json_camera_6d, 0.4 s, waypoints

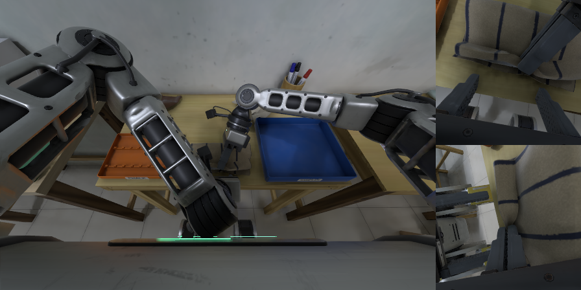R 11 60 447, -35 89 29, 1 -31 95, 2. L -8 99 426, 0 0 100, 100 0 0, 80. Base. Head 0 56. Camera 440, 0 -56 -83
{"right": {"position": [0.011, 0.060, 0.447], "rotation": [-0.938, -0.331, -0.103, 0.005, -0.311, 0.950], "gripper": 0.002}, "left": {"position": [-0.008, 0.099, 0.426], "rotation": [0.003, -1.000, 0.002, 1.000, 0.003, 0.000], "gripper": 0.080}, "base": [0.000, 0.000, 0.000], "head": [-0.001, 0.980]}

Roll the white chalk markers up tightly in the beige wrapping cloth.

{"right": {"position": [0.011, 0.060, 0.447], "rotation": [-0.938, -0.331, -0.103, 0.005, -0.310, 0.951], "gripper": 0.000}, "left": {"position": [0.006, 0.100, 0.434], "rotation": [0.002, -1.000, -0.014, 1.000, 0.002, -0.001], "gripper": 0.080}, "base": [0.000, 0.000, 0.000], "head": [-0.003, 0.978]}
